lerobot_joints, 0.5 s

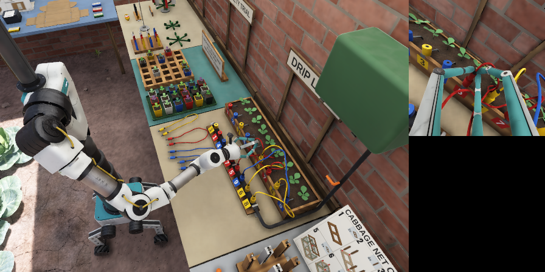R joints 34 26 -55 74 -15 -14 150, 811 -66 148, 87 40 -30, 42 -91 0, 4, tips 0 -13 198, 2 1 198, -6 7 197. Torso joints 427. Base. Camera 436 -760 1156, 10 61 -79, 98 -18 -1
{"j1.pos": 34.4, "j2.pos": 25.8, "j3.pos": -54.6, "j4.pos": 74.2, "j5.pos": -14.8, "j6.pos": -13.8, "j7.pos": 149.9, "grip.pos": 2, "thumb_x.pos": 0.0, "thumb_y.pos": -13.5, "thumb_z.pos": 197.6, "index_x.pos": 1.7, "index_y.pos": 1.5, "index_z.pos": 198.0, "middle_x.pos": -5.7, "middle_y.pos": 6.7, "middle_z.pos": 196.7, "t1.pos": 426.8, "forward.pos": 0.0, "left.pos": 0.0, "turn_left.pos": 0.0}

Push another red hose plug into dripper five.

{"j1.pos": 32.5, "j2.pos": 24.1, "j3.pos": -52.2, "j4.pos": 71.2, "j5.pos": -16.3, "j6.pos": -11.1, "j7.pos": 148.8, "grip.pos": 19, "thumb_x.pos": 0.0, "thumb_y.pos": 12.3, "thumb_z.pos": 187.6, "index_x.pos": -28.8, "index_y.pos": -17.1, "index_z.pos": 179.9, "middle_x.pos": 19.6, "middle_y.pos": -11.7, "middle_z.pos": 183.2, "t1.pos": 426.5, "forward.pos": 0.1, "left.pos": 0.0, "turn_left.pos": 0.0}
